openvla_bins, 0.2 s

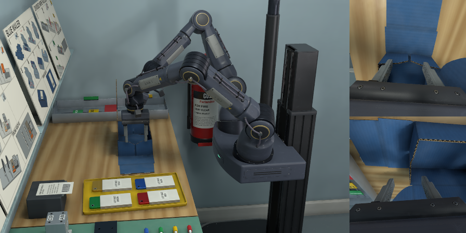R -202 -17 2080, -48 85 22, 27 38 -89, 61. L -159 90 1879, 0 93 37, -99 5 -11, 68. Base. Camera 1641, 0 -93 -37

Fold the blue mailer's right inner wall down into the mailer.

131 123 138 134 110 107 142 128 128 128 128 128 128 158 128 128 128
